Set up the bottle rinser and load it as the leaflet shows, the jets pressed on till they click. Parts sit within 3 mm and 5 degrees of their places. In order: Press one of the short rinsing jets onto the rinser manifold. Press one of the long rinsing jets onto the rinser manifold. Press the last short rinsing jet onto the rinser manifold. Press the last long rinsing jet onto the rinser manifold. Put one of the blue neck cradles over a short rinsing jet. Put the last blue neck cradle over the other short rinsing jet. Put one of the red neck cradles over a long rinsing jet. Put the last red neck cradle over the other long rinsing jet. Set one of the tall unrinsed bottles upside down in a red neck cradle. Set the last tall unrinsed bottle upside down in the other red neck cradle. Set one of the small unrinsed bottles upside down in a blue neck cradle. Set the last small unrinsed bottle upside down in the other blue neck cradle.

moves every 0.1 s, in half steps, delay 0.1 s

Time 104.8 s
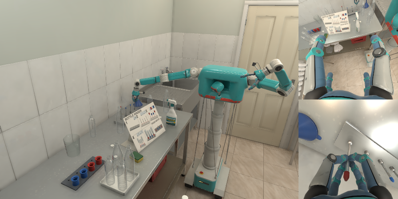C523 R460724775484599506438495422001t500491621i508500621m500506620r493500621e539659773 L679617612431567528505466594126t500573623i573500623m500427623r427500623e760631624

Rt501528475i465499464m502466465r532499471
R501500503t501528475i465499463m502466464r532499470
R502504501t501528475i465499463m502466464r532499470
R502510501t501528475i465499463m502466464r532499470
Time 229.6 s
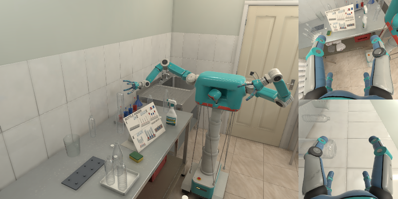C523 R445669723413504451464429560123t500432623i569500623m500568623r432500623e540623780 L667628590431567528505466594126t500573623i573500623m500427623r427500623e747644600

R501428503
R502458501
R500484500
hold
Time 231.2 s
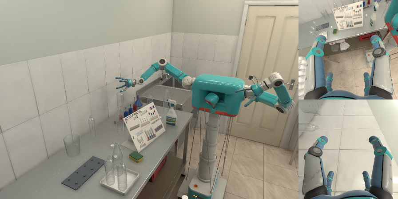C523 R430654694413503451463429560123t500432623i569500623m500568623r432500623e532618757 L652628561431567528505466594126t500573623i573500623m500427623r427500623e733644574

B569501504
B571501502
B571501500
B569501500
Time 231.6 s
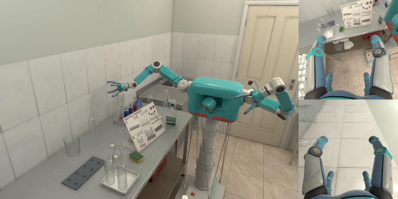C523 R416654664413504450463429560123t500432623i569500623m500568623r432500623e517618729 L639628534431567527504466594126t500573623i573500623m500427623r427500623e721644549

B567501500
B563501499
B558501498
B552501498
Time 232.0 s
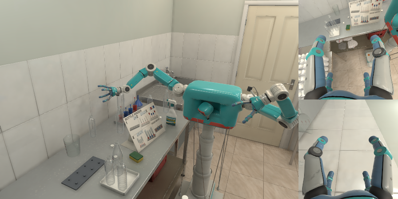C523 R403655638414504450462429559123t500432623i569500623m500568623r432500623e504618703 L627628509431567527503465594126t500573623i573500623m500427623r427500623e709644524

B545501498
B537501498
B529501498
B520501498
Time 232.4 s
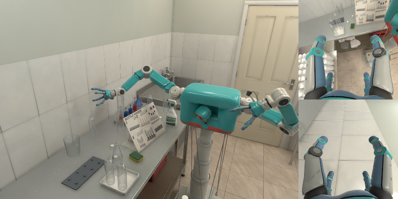C523 R395655621414504449462429559123t500432623i569500623m500568623r432500623e495618685 L619628492431567527503465594126t500573623i573500623m500427623r427500623e700644507

B511501498
hold
hold
hold
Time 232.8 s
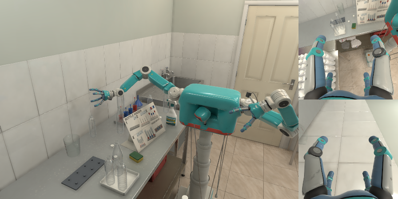C523 R394654619414504450462429559123t500432623i569500623m500568623r432500623e493618680 L617628489431567527503465594126t500573623i573500623m500427623r427500623e697644501

hold
hold
R500498500
hold
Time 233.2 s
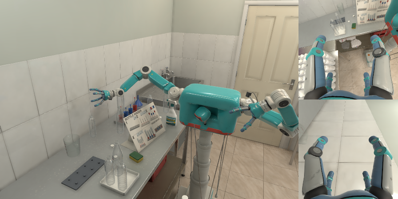C523 R394654619414504450462429559123t500432623i569500623m500568623r432500623e493618680 L617628489431567527503465594126t500573623i573500623m500427623r427500623e697644501

R503496503498500499500
R503498499493500497500
R506498496486500492500
R514502489478500486500
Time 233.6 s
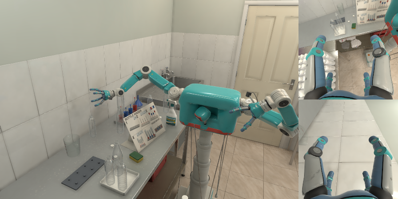C523 R394654619414503450462431561123t500432623i569500623m500568623r432500623e493618681 L617628489431567527503466594126t500573623i573500623m500427623r427500623e697644501

R521506483471500483500
R527510479467502481500
R530514476467502481500
R532514473465500480500
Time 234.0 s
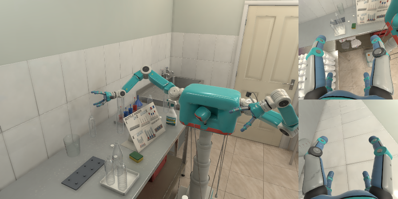C523 R399656615413504450455452575123t500432623i569500623m500568623r432500623e493618681 L617628489431567527503466594126t500573623i573500623m500427623r427500623e697644501

R534516472467500481500
R535518470467500481500
R536520468467500481500
R537522466467500481500
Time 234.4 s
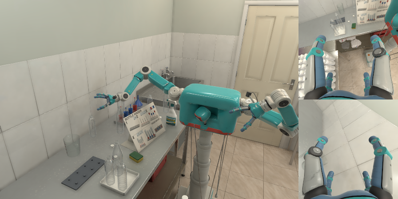C523 R406660608414503450450479584123t500432623i569500623m500568623r432500623e492619680 L617628489431567527503466594126t500573623i573500623m500427623r427500623e697644501

R539522467467500481500
R539522467467500481500
R539524467467500481500
R539524467467500481500
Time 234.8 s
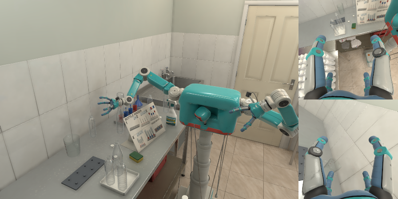C523 R414666601414503449450508586123t500432623i569500623m500568623r432500623e490621678 L617628489431567527503466594126t500573623i573500623m500427623r427500623e697644501

R537524466467500481500
R537524466467502481500
R540526465467502481500
R540526465467500481500
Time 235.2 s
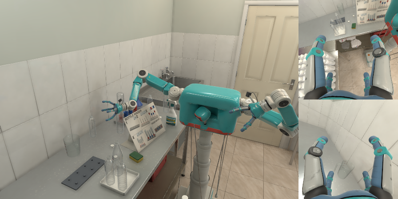C523 R422671593414503450454536581123t500432623i569500623m500568623r432500623e486625675 L617628489431567527503466594126t500573623i573500623m500427623r427500623e697644501

R540528465467500481500
R540528465467500481500
R538528464467500481500
R538528464467500481500
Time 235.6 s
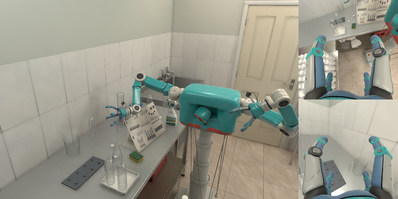C523 R430678585414503449461561569123t500432623i569500623m500568623r432500623e482630669 L617628489431567527503466594126t500573623i573500623m500427623r427500623e697644501

R540530465467500481500
R540530465467500481500e481532459
R539530462467500481500
R539530462467500481500
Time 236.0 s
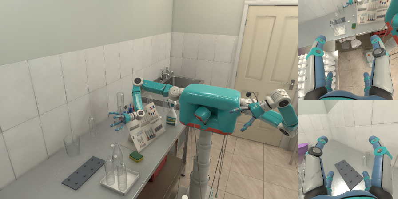C523 R437684578414503449471579554123t500432623i569500623m500568623r432500623e477638662 L617628489431567527503466594126t500573623i573500623m500427623r427500623e697644501

R538532464467502481500
R537532466467502481500
R536534463467500481500
R536534463467500481500
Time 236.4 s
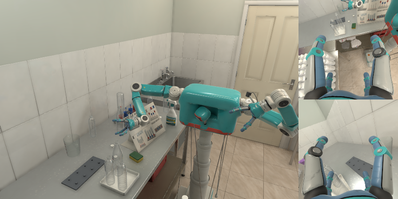C523 R445691570414503450484593533123t500432623i569500623m500568623r432500623e474647652 L617628489431567527503466594126t500573623i573500623m500427623r427500623e697644501

R535536465467500481500
R535536465467500481500
R535538465467500481500
R533538464467500481500
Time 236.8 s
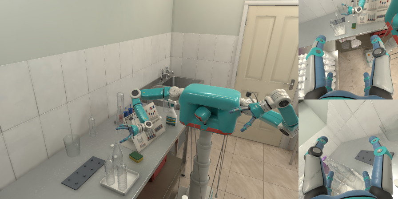C523 R453700561414502449499600506123t500432623i569500623m500568623r432500623e473658644 L617628489431567527503466594126t500573623i573500623m500427623r427500623e697644501

R533540464467500481500
R531540464467500481500e514554458
R529542465467502481500e516552459
R528544466467500481500
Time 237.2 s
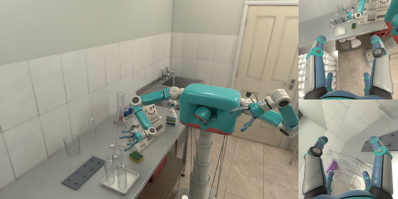C523 R460709553414502449513597481123t500432623i569500623m500568623r432500623e476670635 L617628489431567527503466594126t500573623i573500623m500427623r427500623e697644501

R525548467465500480500
R523550468467500481500
R518554469467500481500
R514560469467500481500
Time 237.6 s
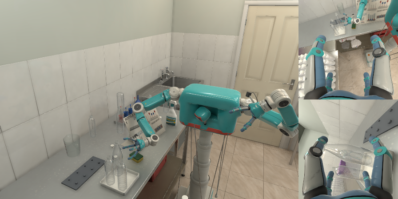C523 R465720546414502449527587458123t500432623i569500623m500568623r432500623e480682628 L617628489431567527503466594126t500573623i573500623m500427623r427500623e697644501

R507560475471500483500
R499552482478500486500
R496538489484500491500
R497520497491500496500
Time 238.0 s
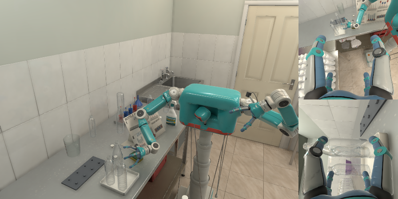C523 R466733540414502449536573442123t500432623i569500623m500568623r432500623e487692624 L617628489431567527503466594126t500573623i573500623m500427623r427500623e697644501

hold
hold
hold
hold
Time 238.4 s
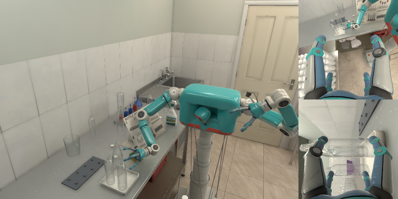C523 R465734540414501449537571440123t500432623i569500623m500568623r432500623e489694623 L617628489431567527503466594126t500573623i573500623m500427623r427500623e697644501

R500496500
R501494498
hold
hold
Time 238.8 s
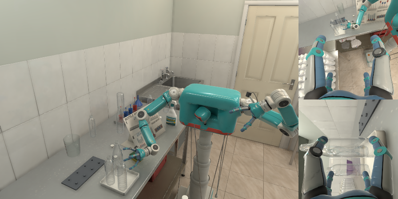C523 R465734540414502449537571440123t500432623i569500623m500568623r432500623e489694623 L617628489431567527503466594126t500573623i573500623m500427623r427500623e697644501

R497498501
R481498494
R463498486
R449498477e497486483
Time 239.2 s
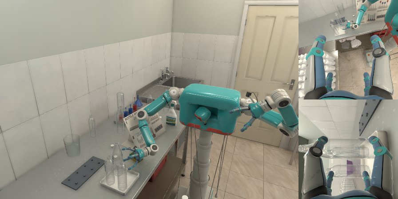C523 R463734538414501449536571440123t500432623i569500623m500568623r432500623e489694622 L617628489431567527503466594126t500573623i573500623m500427623r427500623e697644501

R444498473
R450496474
R461498479
R479496488
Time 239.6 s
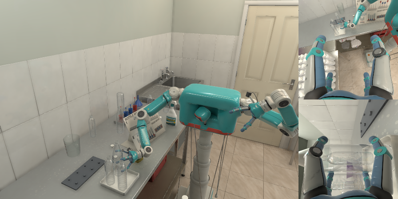C523 R452734534414501449536571440123t500432623i569500623m500568623r432500623e488692618 L617628489431567527503466594126t500573623i573500623m500427623r427500623e697644501

hold
hold
hold
hold
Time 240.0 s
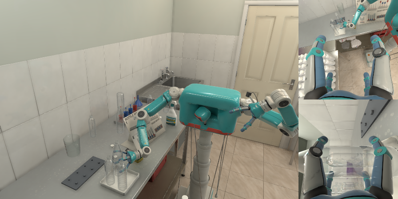C523 R450734532414502449537571440123t500432623i569500623m500568623r432500623e489692617 L617628489431567527503466594126t500573623i573500623m500427623r427500623e697644501

hold
hold
R501500503
hold
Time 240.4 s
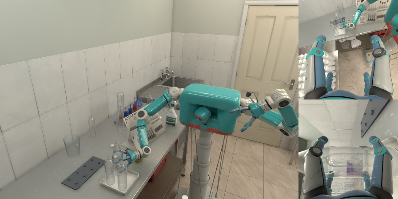C523 R450734532414502449537571440123t500432623i569500623m500568623r432500623e489692617 L617628489431567527503466594126t500573623i573500623m500427623r427500623e697644501

hold
hold
Rt500505500i495500500m500495500r506500500
hold
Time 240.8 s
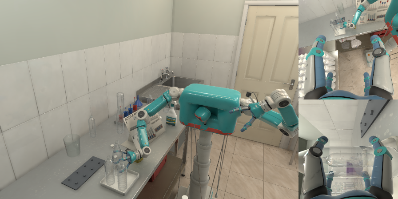C523 R450735532414502449537571440123t500432623i569500623m500568623r432500623e489692617 L617628489431567527503466594126t500573623i573500623m500427623r427500623e697644501

Ri495500500m500496500r505500500
Rt500502500i496500500m500496500r505500500
Rt500502500i496500500m500496500r505500500
Rt500502500i496500500m500496500r505500500
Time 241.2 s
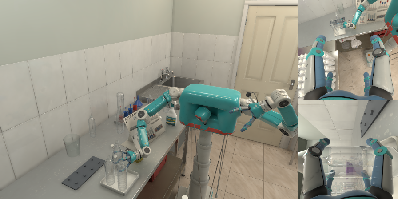C523 R450735532414502449537571440111t500437623i562500623m500562623r440500623e489692617 L617628489431567527503466594126t500573623i573500623m500427623r427500623e697644501

Rt500503500i496500500m500496500r505500500
Rt500503500i496500500m500496500r505500500
Rt500504500i495500500m500496500r506500500
Rt500504500i501500500m500495500r501500500
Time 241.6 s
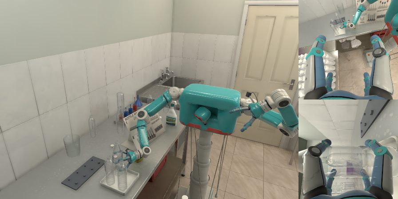C523 R450735532414502449537571440103t500441623i558500623m500557623r444500623e489692617 L617628489431567527503466594126t500573623i573500623m500427623r427500623e697644501

Rt500499500i499500500m500499500r502500500
Rt500503501i492500501m500494501r508500501
Rt500508501i486500501m500488501r514500501
Rt500511500i483500500m500485500r517500500
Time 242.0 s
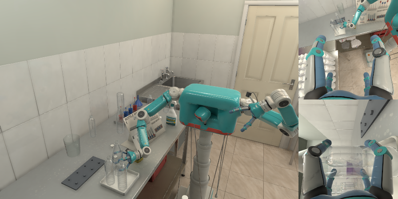C523 R450735532414502449537571440100t500441624i557500623m500555623r446500623e489692617 L617628489431567527503466594126t500573623i573500623m500427623r427500623e697644501

R500490500t500510500
R500478500
R501458503i487500500
R501442503
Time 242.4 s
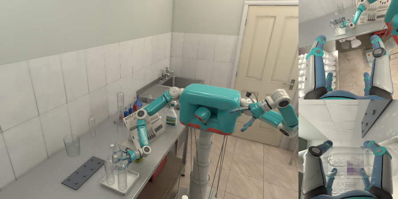C523 R450733532414502449537571440096t500444623i554500623m500553623r448500623e488691617 L617628489431567527503466594126t500573623i573500623m500427623r427500623e697644501

R499420502
R500400500e469444517
R500388500e467436516
R500386500
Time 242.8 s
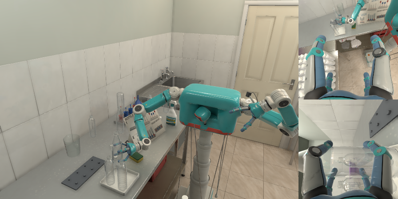C523 R450714532414501449537571440095t500444623i554500623m500553623r449500623e482682621 L617628489431567527503466594126t500573623i573500623m500427623r427500623e697644501

R501386503
R499384502
R499384502
R500384500e486438507
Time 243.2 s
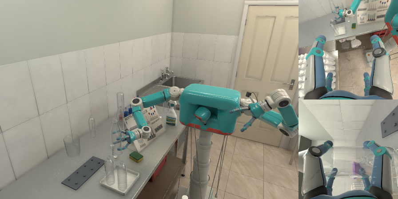C523 R449690532414501449536571440094t500445623i554500623m500552623r449500623e477670624 L617628489431567527503466594126t500573623i573500623m500427623r427500623e697644501

R502396501
R501412503
R499442502
R499470502
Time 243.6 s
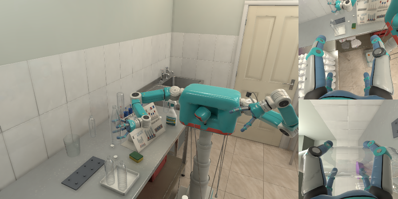C523 R450670532414501449536571440094t500445623i554500623m500552623r449500623e475658626 L617628489431567527503466594126t500573623i573500623m500427623r427500623e697644501

hold
hold
Ri487499500r513499499
R500484500497500501500
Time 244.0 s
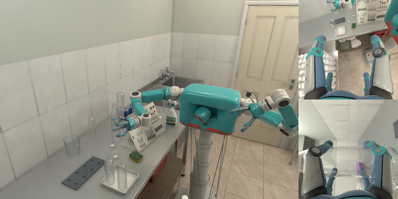C523 R449668532414501449536571440094t500445623i554500623m500552623r449500623e474657626 L617628489431567527503466594126t500573623i573500623m500427623r427500623e697644501

R495450496493500501500i487499501r513499500
R488398493486502502500i487499501r513499500
R485342495476502505500i487499501r513499500
R486286507465502509500i487499500r513499499
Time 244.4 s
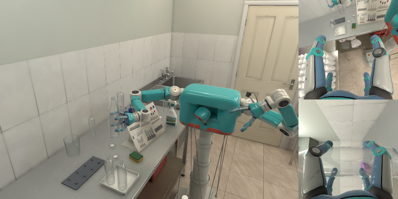C523 R447653530413496450534567434094t500444623i554500624m500552623r449500623e474654626 L617628489431567527503466594126t500573623i573500623m500427623r427500623e697644501

R491234531451504511500i487499500r513499499
R500182570429506517500i487499500r513499499
R516148627406506524500i487498500r513498499
R532142689388506531500i488498500r513498499
